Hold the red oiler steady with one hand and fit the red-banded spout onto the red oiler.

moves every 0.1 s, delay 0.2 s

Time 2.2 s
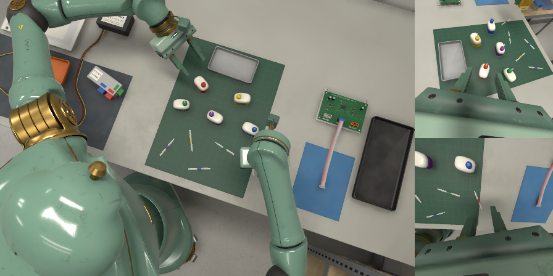C579 R535727281505600499600495503022e541691212 L492723347547574453427503431052e394686364

R498516501497496503500 L502514497502505504500
R499510500499497501500 L501509498502503502500
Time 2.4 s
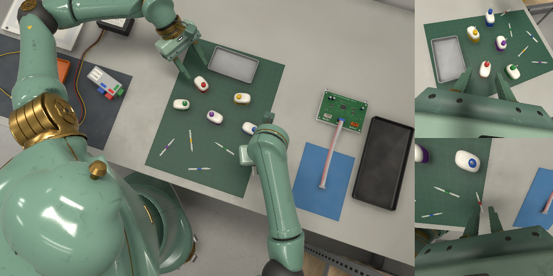C579 R534732281502600495600498508022e540693214 L493728346542577452424501435052e398689364

R499505500 L500505498501501501500
R499502499500500501500
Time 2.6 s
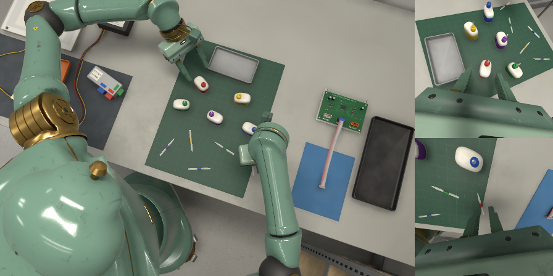C579 R534735281501600493599499511022e539694215 L493730346539578452422500437052e400691364

L500500500
R500499500500500500500
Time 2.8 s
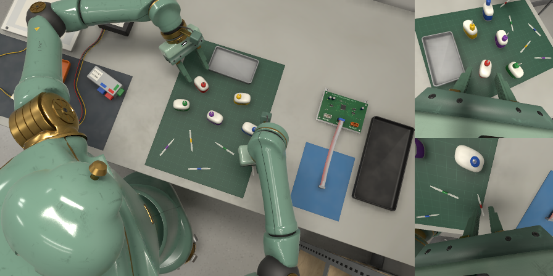C579 R534735281501600493599500511022e539695214 L493731345539579452422500437052e400691364

R500499500
hold
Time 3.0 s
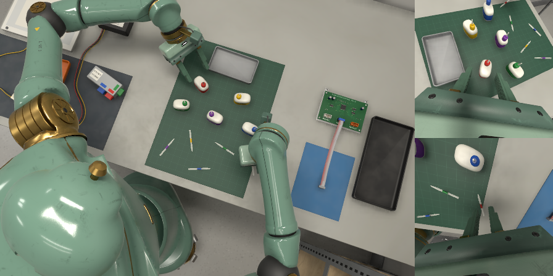C579 R534735281501600493599500511022e539695214 L493731345539579452422500437052e400691364

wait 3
L499499499
hold
hold
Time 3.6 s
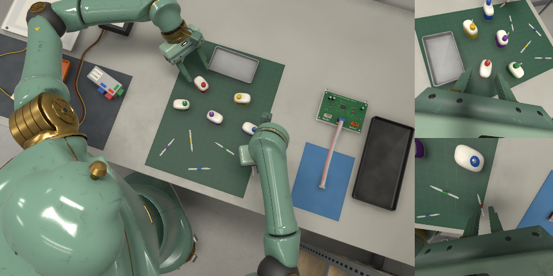C579 R534735281501600493599500511022e539695214 L493731345539579452422500437052e400691364

R499501500500500500494 L500500499
R496506500 L499505497
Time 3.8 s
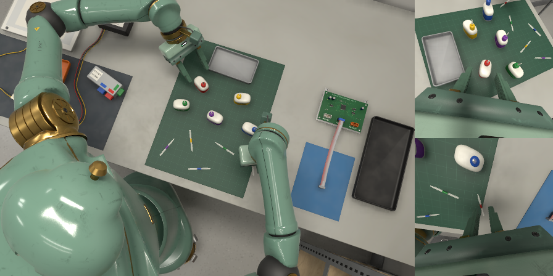C579 R534735281501600493599500511022e539695214 L493731345539579452422500437052e400691364

R493512499 L499510493
R494515499500501499500 L502514491500500501500
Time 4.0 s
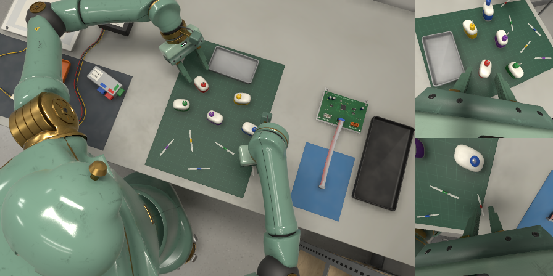C579 R534736281501600493599500511015e538696215 L493731345539579452422500437052e400691364

R497515500 L505515491
R500512500500500500500 L505512493
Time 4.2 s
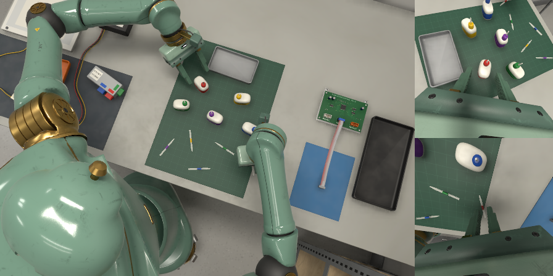C579 R532739281501600493599500511016e537698214 L493734343539579452422500437052e400693363

R500508500 L503509495
R500503500 L501504497
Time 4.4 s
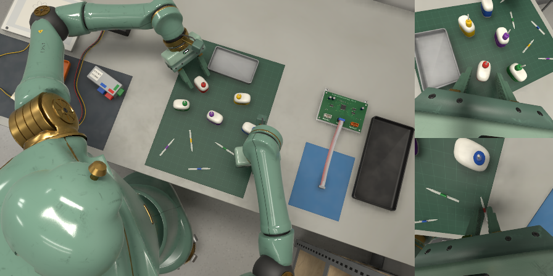C579 R532743281501600493599500510016e536701214 L494737342538579452422499437052e402695363

hold
hold
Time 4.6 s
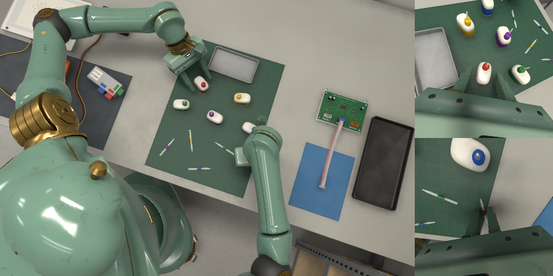C579 R532744281501600493599500510016e536701214 L495739341538579452422499437052e402696362

R499500499500500500485 L500500500500500500474
hold
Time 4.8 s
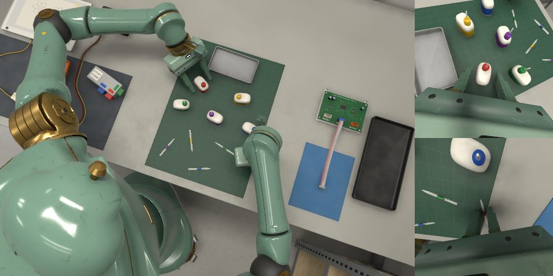C579 R532744281501600493599500510016e536701214 L495739341538579452422499437052e402696362

L500499500
hold
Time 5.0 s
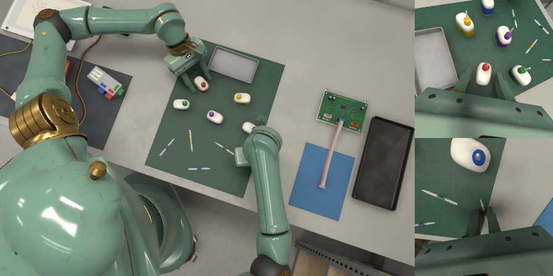C579 R532744281501600493599500510004e536701214 L495739341538579452422499437029e402696362

hold
hold
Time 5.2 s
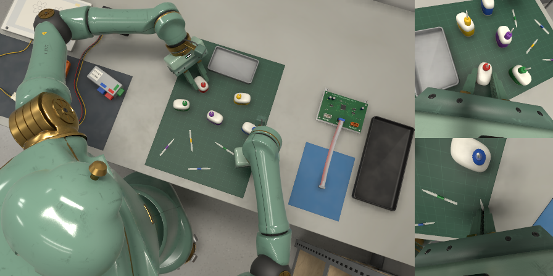C579 R532744281501600493599500510004e536701214 L495739341538579452422499437029e402696362

R500499500
R500494499
R500488499
R500486500
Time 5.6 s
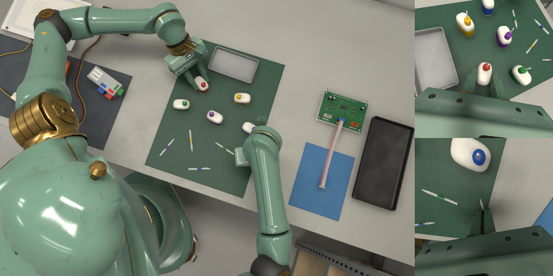C579 R532743281501600493599500510004e536700214 L495739341538579452422499437029e402696362

R499486500
R499491500
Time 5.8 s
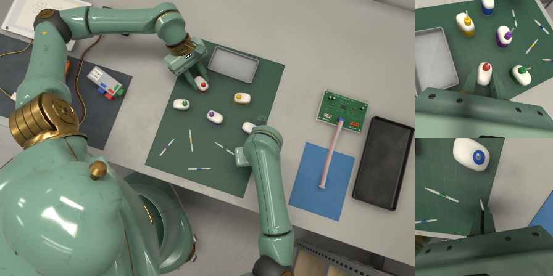C579 R532740281501600493599500510004e537698214 L495739341538579452422499437029e402696362

hold
hold
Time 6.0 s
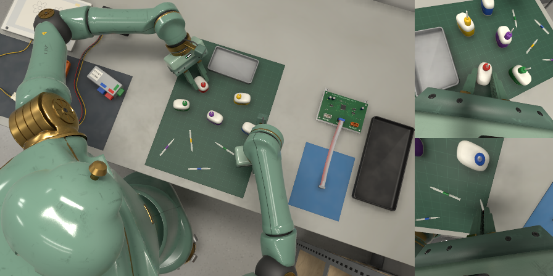C579 R532738281501600493599500510004e538696214 L495739341538579452422499437029e402696362

R499491502502501499500
R497482505505502498500
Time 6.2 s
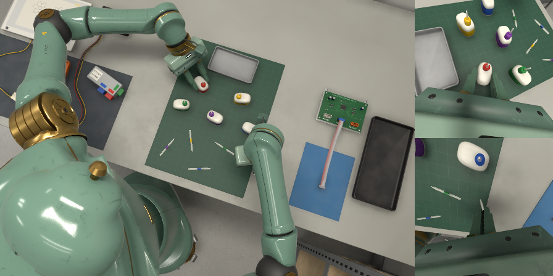C579 R532738281501600493599500510004e538696214 L495739341538579452422499437029e402696362

R495478509509503496500e502497499
R492479514513504494500
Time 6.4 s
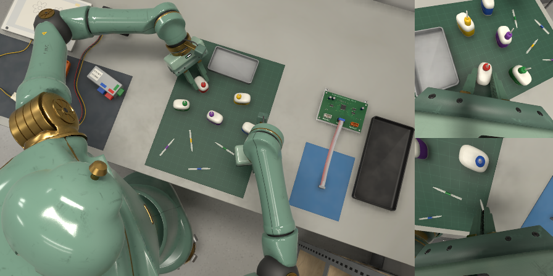C579 R532734282502600497600498509004e539694214 L495739341538579452422499437029e402696362

R490481519515505494500
R488484521515506494500
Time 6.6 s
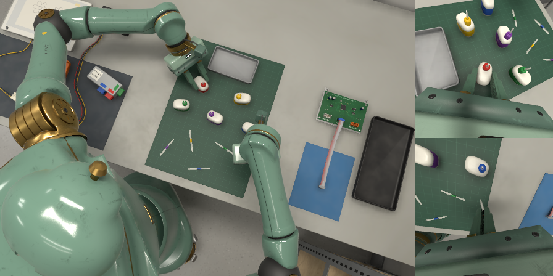C579 R530729286507600506600493505004e539695214 L495739341538579452422499437029e402696362

R487486523516506494500
R486487524517505494500
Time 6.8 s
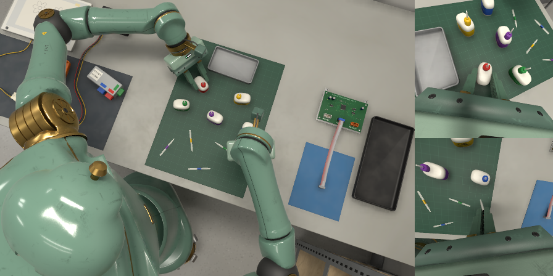C579 R528726290512598517599488500004e538696215 L495739341538579452422499437029e402696362

R486489524517505495500e486518507
R485490524517505495500
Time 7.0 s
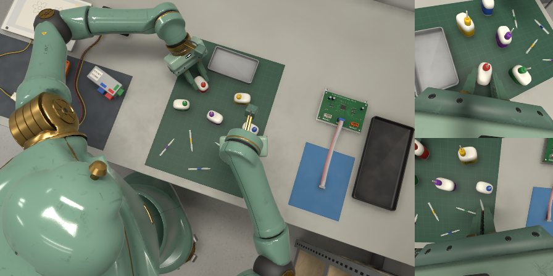C579 R525723296517594529598484494004e536699217 L495739341538579452422499437029e402696363

R485491525517505495500
R484492525517504495500
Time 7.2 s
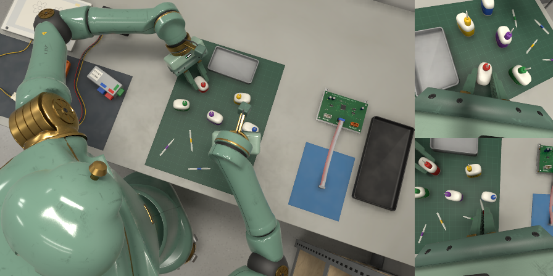C579 R521721301522589539598482488004e532703219 L495739341538579452422499437029e402696362

R484493525518504496500
R484493524518504496500
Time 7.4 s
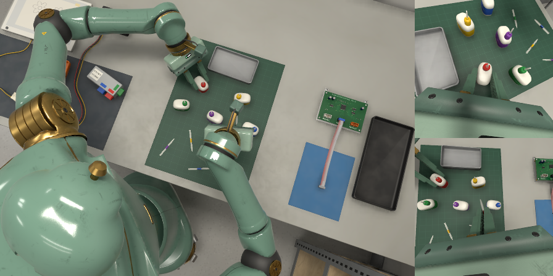C579 R518719307527583549596480482004e529706220 L495739341538579452422499437029e402696362

R484494524518504496500
R484495524518503497500
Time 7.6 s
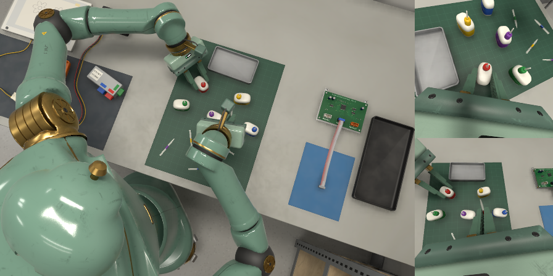C579 R515718312531575559595480476004e526708222 L495739341538579452422499437029e402696362

R484496524518503497500
R485497523518503497500e487510504
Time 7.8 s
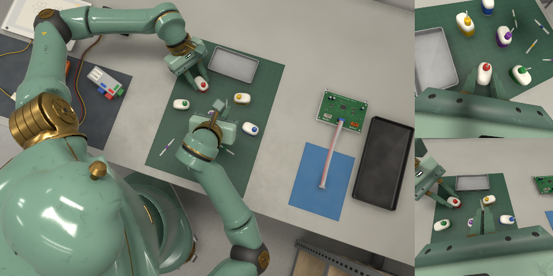C579 R511716318534565568594482471004e524710223 L495739341538579452422499437029e402696362

R485497522518502498500
R485498522518502498500
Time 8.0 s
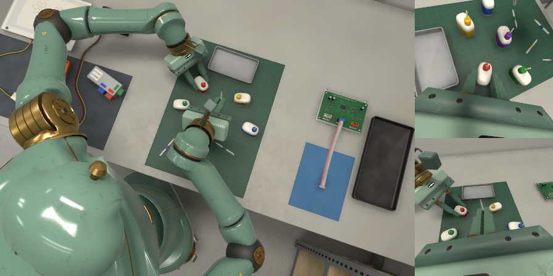C579 R508716323537555575593484466004e521712224 L495739341538579452422499437029e402696362

R485500521518502498500
R486500520518501498500
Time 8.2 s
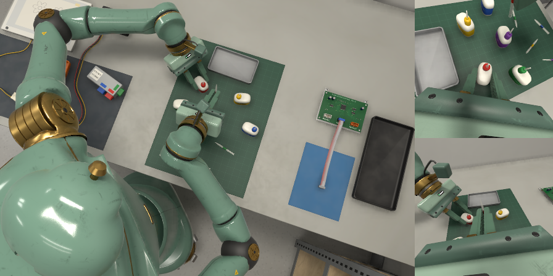C579 R505715328539543581592487462004e518714225 L495739341538579452422499437029e402696362

R488501517517501498500
R489502514516500498500
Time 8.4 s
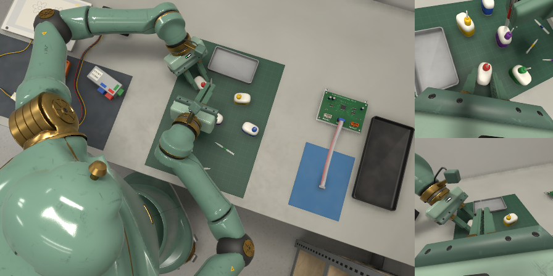C579 R502715333541531586591491460004e516715226 L495739341538579452422499437029e402696362

R491503511514500498500
R493504508511500499500
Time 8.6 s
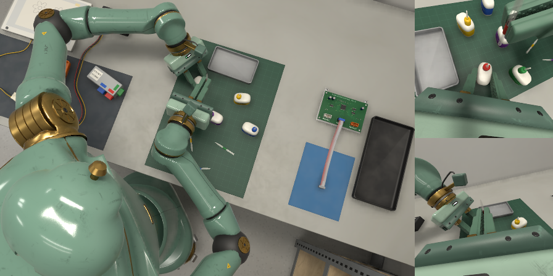C579 R499715336542520589591495458004e513717227 L495739341538579452422499437029e402696362

R496504505507500499500
R498504502504500499500
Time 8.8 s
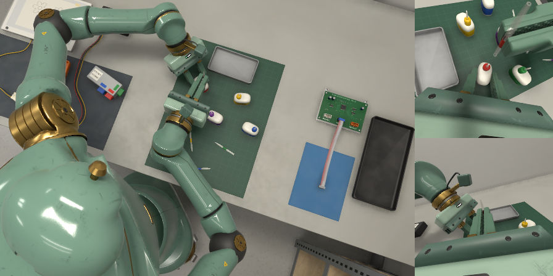C579 R497716338542512590591498458004e511718227 L495739341538579452422499437029e402696362

R499503500503500500500
R500502500502500500500
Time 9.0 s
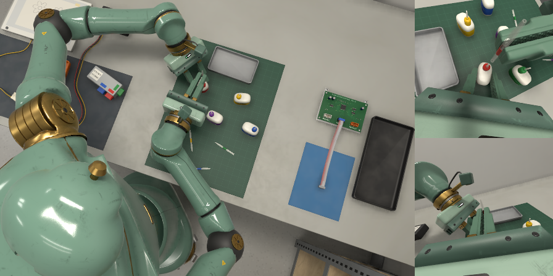C579 R497717339542509590591499458004e511718227 L495739341538579452422499437029e402696362

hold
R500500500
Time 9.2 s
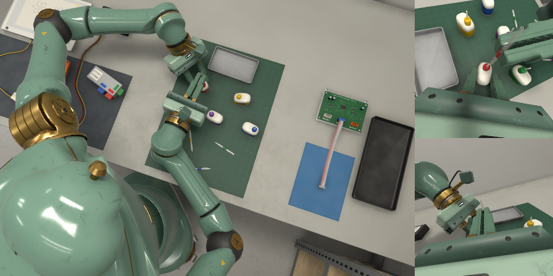C579 R497717339542507591591500458004e510719227 L495739341538579452422499437029e402696362

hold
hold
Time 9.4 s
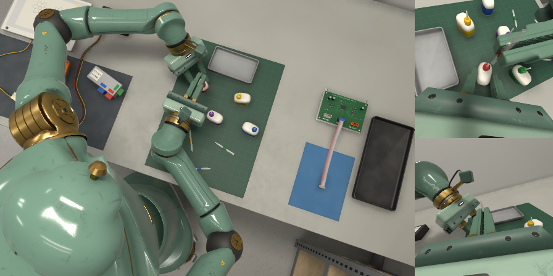C579 R497717339542507591591500458004e510719227 L495739341538579452422499437029e402696362

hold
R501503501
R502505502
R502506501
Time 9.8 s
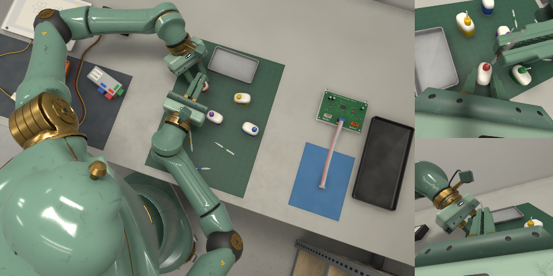C579 R497718339542507591591500458004e510719227 L495739341538579452422499437029e402696362

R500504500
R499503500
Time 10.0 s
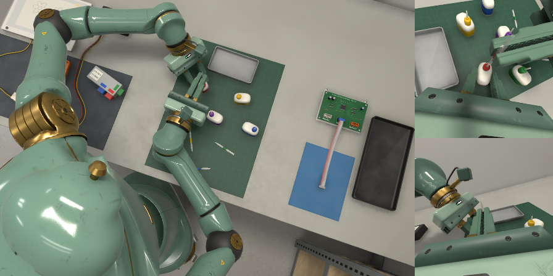C579 R498719340542507591591499458004e510719227 L495739341538579452422499437029e402696362

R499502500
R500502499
